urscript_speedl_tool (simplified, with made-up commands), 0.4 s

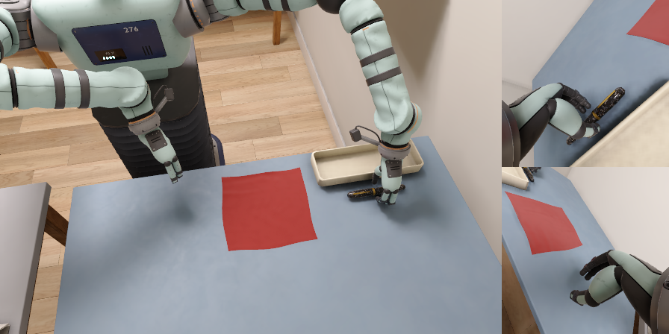R -195 672 432, 0 100 0, 51 0 -86, 31, tips 13 17 104, 18 61 105, 4 62 105. L 293 742 410, -2 98 17, -17 -17 97, 30, tips 13 -18 104, 18 -60 105, 4 -61 105. Base. Camera 766, -2 84 54, 100 2 0

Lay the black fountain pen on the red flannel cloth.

right: speedl(in_tool([-0.001, -0.001, 0.018, -0.02, -0.01, 0.00]), a=5)
right: rq_move(158)
right: set_thumb([0.000, 0.000, 0.000])
right: set_index([0.000, 0.000, 0.000])
right: set_middle([0.000, 0.000, 0.000])
left: speedl(in_tool([0.000, -0.003, 0.016, 0.01, 0.02, 0.00]), a=5)
left: rq_move(160)
left: set_thumb([0.000, 0.000, 0.000])
left: set_index([0.000, 0.000, 0.000])
left: set_middle([0.000, 0.000, 0.000])
set_base([0.000, 0.000, 0.000])
